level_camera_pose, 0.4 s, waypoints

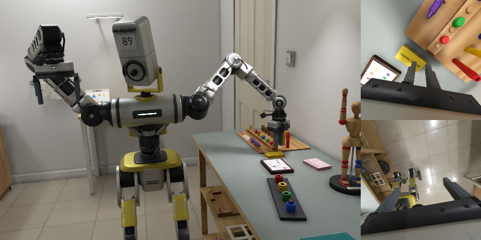R -413 162 1003, 0 100 0, -99 0 -13, 110. L 454 501 1415, 0 100 0, 84 0 55, 24. Base. Camera 559, -1 24 97, 100 5 0
R397540501500600500401500487110 L614625604500600500584500555024 B500500500

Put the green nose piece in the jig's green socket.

L610617640500600499581500558024
